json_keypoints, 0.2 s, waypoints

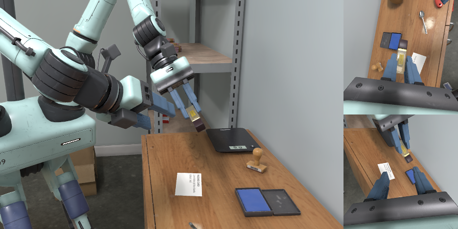R 444 101 964, -2 87 -50, 78 32 54, 56. L 425 224 943, 62 4 -78, -52 -72 -45, 21. Camera 901 -285 1171, -69 65 -32, 68 73 0
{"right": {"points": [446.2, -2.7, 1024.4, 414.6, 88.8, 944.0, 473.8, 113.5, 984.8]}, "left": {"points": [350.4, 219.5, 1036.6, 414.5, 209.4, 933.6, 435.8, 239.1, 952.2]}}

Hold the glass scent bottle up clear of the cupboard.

{"right": {"points": [450.9, 24.5, 1020.4, 424.7, 111.1, 932.9, 479.9, 139.1, 977.0]}, "left": {"points": [342.8, 242.1, 1025.3, 417.4, 224.6, 932.3, 430.0, 236.8, 942.3]}}
